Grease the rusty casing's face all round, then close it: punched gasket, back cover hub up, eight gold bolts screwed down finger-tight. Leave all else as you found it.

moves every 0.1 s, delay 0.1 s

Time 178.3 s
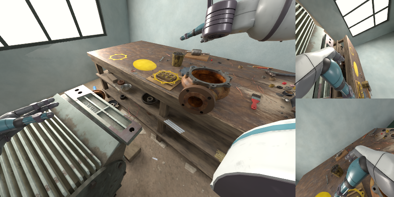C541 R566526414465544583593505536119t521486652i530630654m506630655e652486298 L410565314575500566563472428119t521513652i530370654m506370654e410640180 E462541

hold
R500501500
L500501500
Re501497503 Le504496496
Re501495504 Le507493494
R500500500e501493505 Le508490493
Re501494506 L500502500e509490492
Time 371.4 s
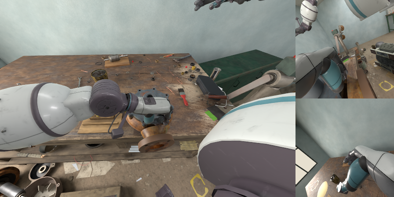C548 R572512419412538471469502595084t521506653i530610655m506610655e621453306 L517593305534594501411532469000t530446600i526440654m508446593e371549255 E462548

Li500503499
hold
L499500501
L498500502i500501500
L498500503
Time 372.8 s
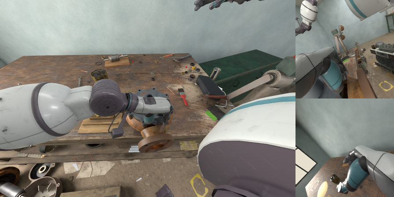C548 R572512419412538471469502595084t521506653i530610655m506610655e621453306 L517593305534594501411532469000t530446600i526441653m508446593e371549255 E462548

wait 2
L499500502
L498500503i499498501
L497500504
L497500504
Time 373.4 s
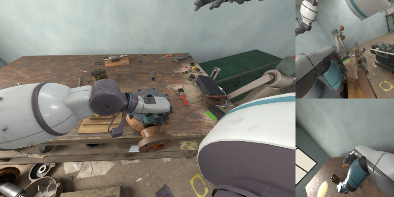C548 R572512419412538471469502595084t521506653i530610655m506610655e621453306 L516593306534594500411532469000t529446600i526441653m508446593e371549255 E462548

Li500499500
hold
L500500501
L502500498i499498501
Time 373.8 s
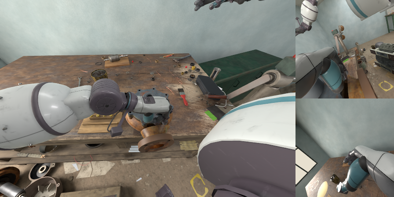C548 R572512419412538471469502595084t521506653i530610655m506610655e621453306 L516593306534594500411533469000t530446600i526441654m508446593e371549255 E462548

hold
hold
Li499499500
hold
hold
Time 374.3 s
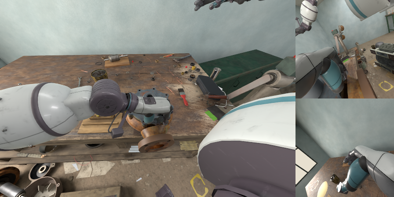C548 R572512419412538471469502595084t521506653i530610655m506610655e621453306 L517593306534594501411532469000t530446600i526440654m508446593e371549255 E462548

L499500502i500499500
L498500503
L497500504
L497500504
hold
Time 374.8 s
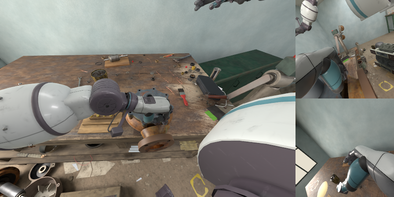C548 R572512419412538471469502595084t521506653i530610655m506610655e621453306 L516593306534594500411533469000t529446600i526440654m508446593e371550255 E462548

Li499498501
L500500501e500495501
L502500498
Li500499500
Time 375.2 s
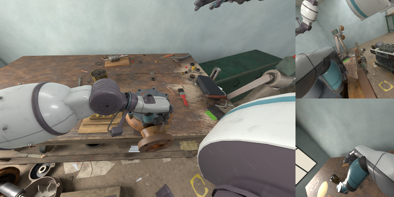C548 R572512419412538471469502595084t521506653i530610655m506610655e621453306 L517593306534594501411532469000t530446600i526440654m508446593e371548255 E462548

L501500499
hold
hold
hold
L498500502
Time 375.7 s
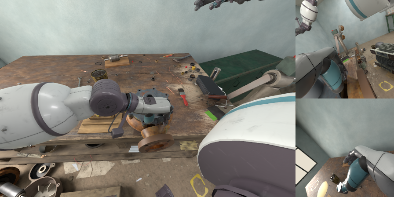C548 R572512419412538471469502595084t521506653i530610655m506610655e621453306 L517593305534594501411532469000t529446600i526441653m508446593e371548255 E462548

L497500504
L497500504
L497500504
hold
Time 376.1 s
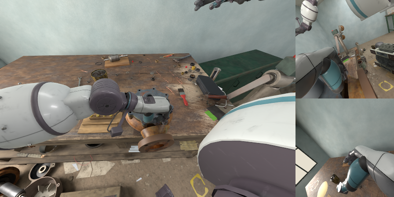C548 R572512419412538471469502595084t521506653i530610655m506610655e621453306 L516593306534594501411533469000t529446600i526441654m508446593e371549255 E462548

hold
L500500501i499498501
L502500498
L502500498i499499500
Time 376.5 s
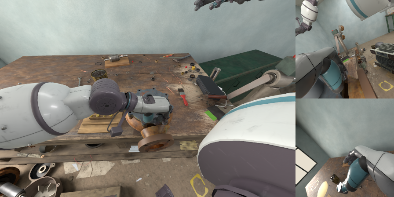C548 R572512419412538471469502595084t521506653i530610655m506610655e621453306 L516592306534594501411532469000t530446600i526440654m508446593e371549255 E462548

hold
hold
Li499497501
hold
L501499498i500501500
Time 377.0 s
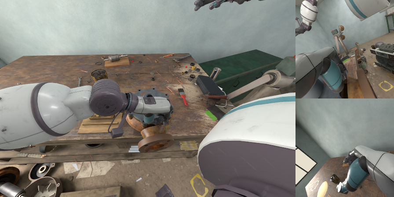C548 R572512419412538471469502595084t521506653i530610655m506610655e621453306 L517592305534594501411532469000t530446600i525438654m508446593e371549255 E462548

L503496496
L504486495
L503471497e500479503
L498463500500502503500e500469504
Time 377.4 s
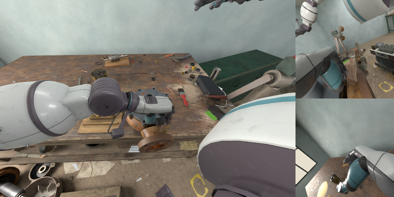C548 R572512419412538471469502595084t521506653i530610655m506610655e621453306 L518587304534594501411533469000t530446600i526439654m508446593e371545256 E462548

L492463504501505508500
L488471506501508512500
L486480507501509515500
L485487507501510516500
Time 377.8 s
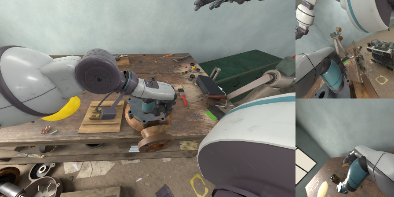C548 R572512419412538471469502595084t521506653i530610655m506610655e621453306 L513574306520598500404520478000t530446600i526440654m508446593e373531259 E462548

L484489507501510516500
L486490506501508513500
L490492504500506510500
L494495503500504507500
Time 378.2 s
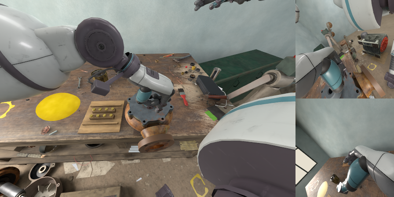C548 R572512419412538471469502595084t521506653i530610655m506610655e621453306 L507570308503600500401503489000t530446600i526440654m508446593e377522263 E462548

hold
hold
hold
hold
Lt500499503i500497501
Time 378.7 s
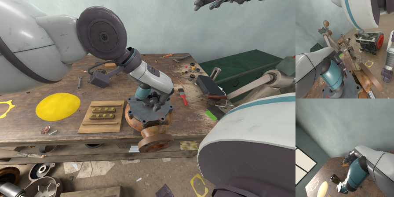C548 R572512419412538471469502595084t521506653i530610655m506610655e621453306 L506570308500600500400500491000t530446600i526439654m508446593e378520264 E462548

Lt499501518i498480504
Lt496520545i496456504
Lt492555550i496444500
Lt494561533i498448495
Lt496546509i499469494
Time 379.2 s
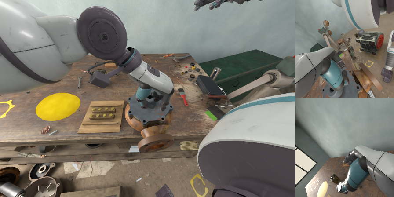C548 R572512419412538471469502595084t521506653i530610655m506610655e621453306 L506570308500600500400500491038t524478652i522393658m508446593e378520264 E462548

Lt499523498i500485496
hold
Lt500505499
hold
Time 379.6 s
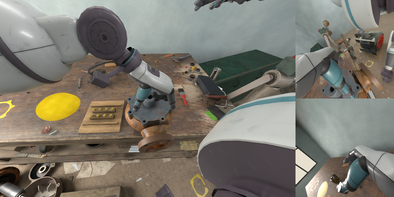C548 R572512419412538471469502595084t521506653i530610655m506610655e621453306 L506570308500600500400500491084t522513652i522371653m508446593e378520264 E462548

L496499502t500494501i500504501
L491495506t500490501i500508502
L480497513t500488501i500510501e491503490
L468503520500501499500t500489500i500510500e486512485
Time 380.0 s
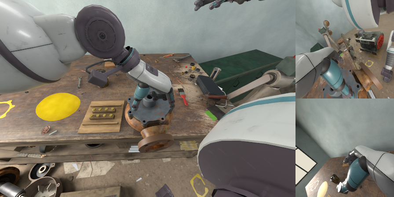C548 R572512419412538471469502595084t521506653i530610655m506610655e621453306 L504569310500600500400500491074t522506653i522377654m508446593e377521262 E462548

L458509526t500489500i500510500e483521482
L454511528500501499500t500489500i500510500e485522483
L454511529500501499500t500489500i500510500e488518485
L455512529t500489500i500511500e490517487
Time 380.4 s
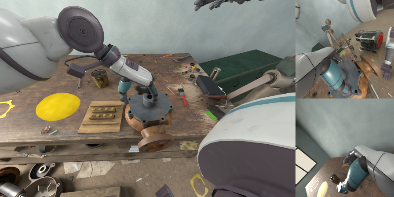C548 R572512419412538471469502595084t521506653i530610655m506610655e621453306 L487572320502600500400502493054t522492653i522390655m508446593e371529255 E462548

L456511529500501500500t500489500i500511500e492516489
L456511529500502500500t500490500i500511500e495514493
L455512529t499491500i500511500e496513494
L455512529500501500500t500491500i501511500e498512497
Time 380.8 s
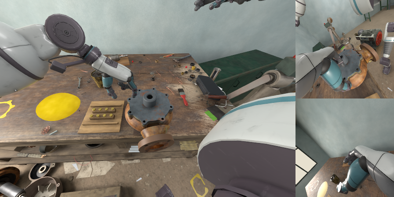C548 R572512419412538471469502595084t521506653i530610655m506610655e621453306 L469577331504600500400504495034t522479653i522404655m508446593e368536251 E462548

L456514528500501500500t500491500i501511500e499511498
L459520526500501500500t500491500i501510500e500513500
L465525523500501500500t500492500i500504500e500514499
L473529517t500497500i500504500e501516500
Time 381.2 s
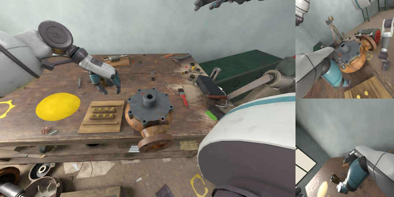C548 R572512419412538471469502595084t521506653i530610655m506610655e621453306 L451584342505600500400505496017t521469653i523417655m508446593e367542251 E462548

L481532512t500501500i500501500e502516501
L488535508t500495498i501508498m500500498e502517500
L493537505t500499500i500501500m501500500e502518500
L497537502t500496499i500503499m500500499e502518500
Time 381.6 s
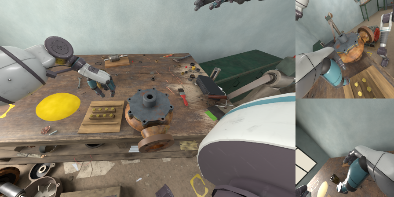C548 R572512419412538471469502595084t521506653i530610655m506610655e621454306 L444598347505600500400505496011t521465653i524421654m508446592e368550251 E462548

L499538501t501491498i501507498m500500497e502519499
L500538500t500501501i500498501m500500501e502518498
L500535500t500499500i500500501m500500501e502517498
L501529500t499505502i499494502m500500502e502514499
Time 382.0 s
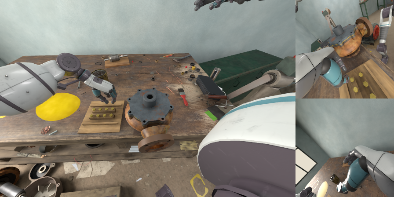C548 R572512419412538471469502595084t521506653i530610655m506610655e621453306 L443613347504600500400504496007t522461652i524423654m509446592e369557250 E462548

L501519500e502510500
L500509500e501504500
Lt500501500e500501499
L500500500500500499500
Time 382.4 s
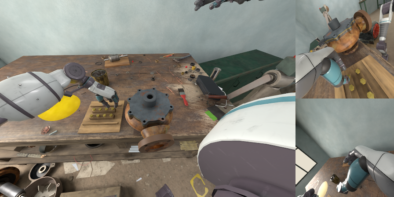C548 R572512419412538471469502595084t521506653i530610655m506610655e621453306 L443620347504600500400504496012t521465654i523419655m509446593e370559250 E462548

hold
L500500500
hold
L500501500
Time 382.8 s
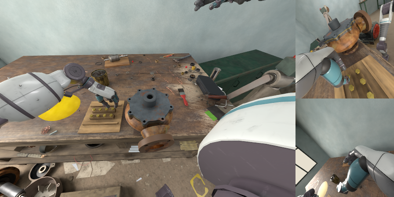C548 R572512419412538471469502595084t521506653i530610655m506610655e621453306 L444620347505600500400505496012t521465653i523419655m509446593e370560250 E462548

L499507501
L498513503
L497516503
L498514501
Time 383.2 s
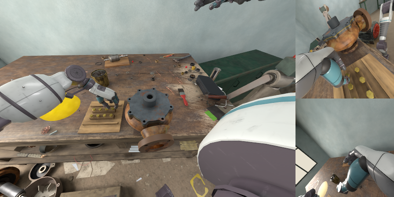C548 R572512419412538471469502595084t521506653i530610655m506610655e621453306 L443624348505600500400505496012t521465653i523419655m509446593e371562251 E462548

L500509500
hold
hold
hold
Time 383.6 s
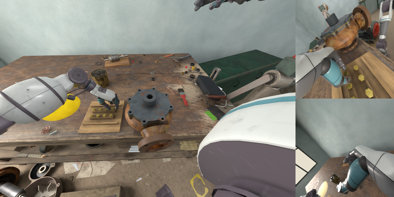C548 R572512419412538471469502595084t521506653i530610655m506610655e621454306 L443626348505600500400505496011t521464653i523419655m509446593e371564251 E462548

hold
Lt500496500i500504500
Lt500495500i501505500
Lt500495500i501506500
Lt500494500i501506500
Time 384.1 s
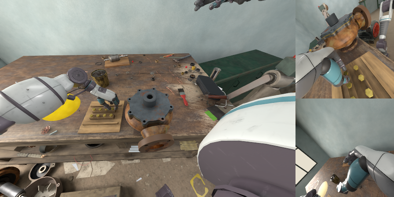C548 R572512419412538471469502595084t521506653i530610655m506610655e621454306 L443626348505600500400505496006t521461654i524424655m509446593e371564251 E462548

Lt500495500i500505500
Lt500498499i500501499
Lt500494498i500505498m500500499
L500502500t501489496i502510496m500500496
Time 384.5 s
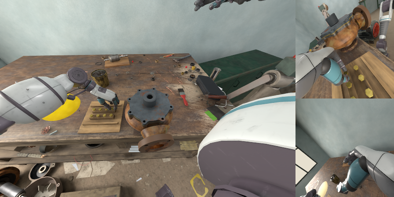C548 R572512419412538471469502595084t521506653i530610655m506610655e621454306 L443626348505600500400505496004t521460654i524426655m509446592e371564251 E462548

Lt501486496i502513496
Lm500500496
L500499500m500500496e499496500
L500495500m500500496
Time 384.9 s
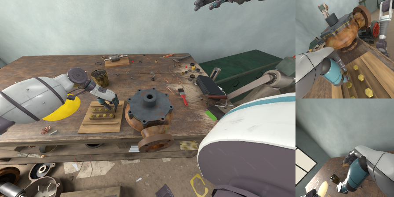C548 R572512419412538471469502595084t521506653i530610655m506610655e621453306 L443626348505600500400505496002t521459653i524427654m509446587e371563251 E462548

L500487500m500500496
L500479499m500500496
L500472500
L500470500m500500496e497483501
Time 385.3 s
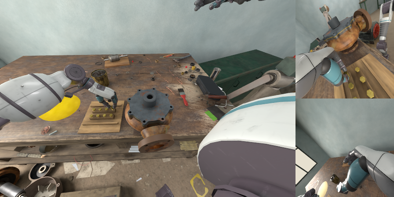C548 R572512419412538471469502595084t521506653i530610655m506610655e621454306 L443619348505600500400505496002t521459653i524427655m509445582e370560250 E462548

L500464500e497479502
L501454500e497475503
L504446500m500499498e498473504
L509443500e500471506
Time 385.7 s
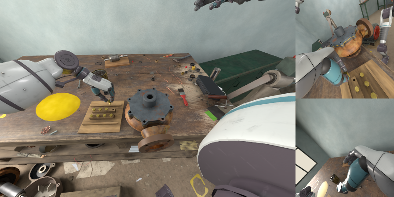C548 R572512419412538471469502595084t521506653i530610655m506610655e621453306 L443601348505600500400505496003t521459653i524427655m509445579e368550251 E462548

L520448499e503473509
L534457499500500500500
L546470499
L553482499e515487522
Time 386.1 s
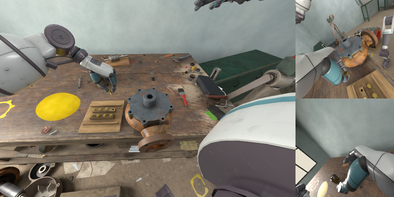C548 R572511419412538471469502595084t521506653i530610655m506610655e621453306 L455582348505600500400505496003t521459653i524427655m509444578e371540257 E462548

L557492498500500500500e517490523
L558496498e519493524
L559497498e521495525
L559497498e523495526
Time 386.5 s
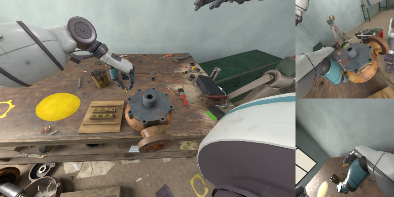C548 R572512419412538471469502595084t521506653i530610655m506610655e621453306 L479580347504600500400504496003t521459653i524427655m509444578e379537267 E462548

L559497498e524494526
L559497498t503487496e526493526
L559498499e528493526
L558498499501499499500e531492526
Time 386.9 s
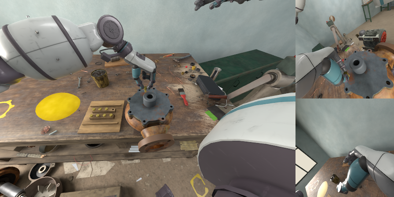C548 R572511419412538471469502595084t521506653i530610655m506610655e621453306 L503578347504600500400504496003t521459653i524427655m509444578e390533278 E462548

L553500498e529494523
L544499499e524495518
L532504499
L521508500
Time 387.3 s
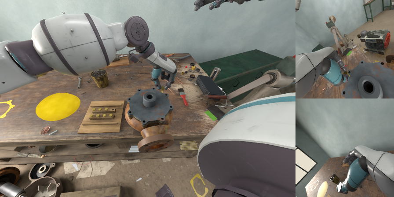C548 R572512419412538471469502595084t521506653i530610655m506610655e621453306 L521579346504600500400504496003t521459653i524427655m509444578e401531286 E462548

L511509500
L504505500
hold
hold
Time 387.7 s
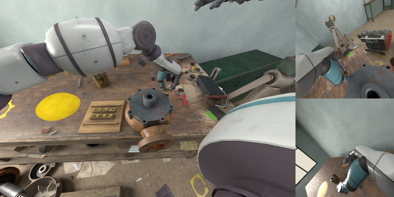C548 R572512419412538471469502595084t521506653i530610655m506610655e621453306 L524581346505600500400505496003t521459653i524427655m509444578e403533287 E462548

hold
L501503500500500499500
L501507499
L501509499500500499500
L500507500
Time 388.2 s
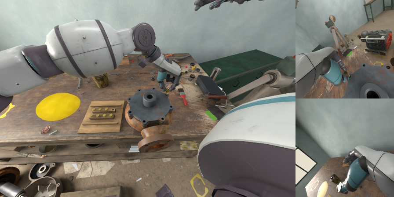C548 R572512419412538471469502595084t521506653i530610655m506610655e621453306 L525583346506600500400506496003t521459653i524427655m509444578e402535287 E462548

L500504500
hold
hold
hold
